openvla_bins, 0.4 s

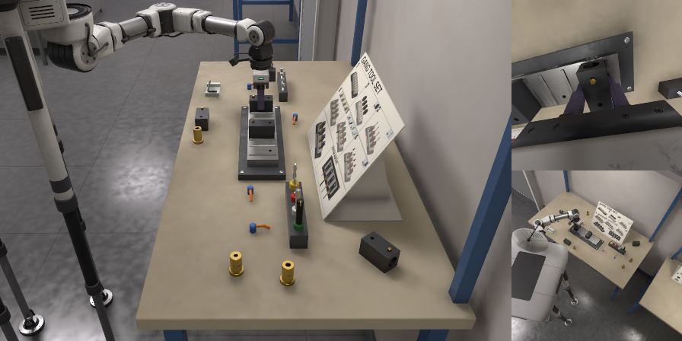R 16 -217 1485, 0 82 57, 1 -57 82, 40. Base. Camera 1610, 0 -82 -57

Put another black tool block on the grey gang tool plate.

128 130 129 128 128 128 130 128 128 128
